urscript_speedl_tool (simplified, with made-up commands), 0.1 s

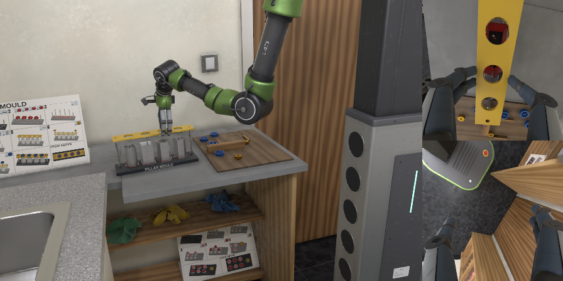R 558 480 1107, -20 95 23, -74 -30 60, 126, tips 0 -75 146, 12 74 147, -12 74 147. L -206 382 1250, -9 100 -4, -34 1 94, 50, tips 0 34 145, 12 -33 147, -12 -34 146. Base. Camera 1384, -2 33 94, 100 6 0

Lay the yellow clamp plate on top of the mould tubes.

right: speedl(in_tool([0.000, 0.000, 0.000, 0.00, 0.00, 0.00]), a=5)
right: rq_move(0)
right: set_thumb([0.000, 0.000, 0.000])
right: set_index([0.000, 0.000, 0.000])
right: set_middle([0.000, 0.000, 0.000])
left: speedl(in_tool([0.001, 0.001, 0.026, 0.00, 0.00, 0.00]), a=5)
left: rq_move(183)
left: set_thumb([0.000, 0.000, 0.000])
left: set_index([0.000, 0.000, 0.000])
left: set_middle([0.000, 0.000, 0.000])
set_base([0.000, 0.000, 0.00])
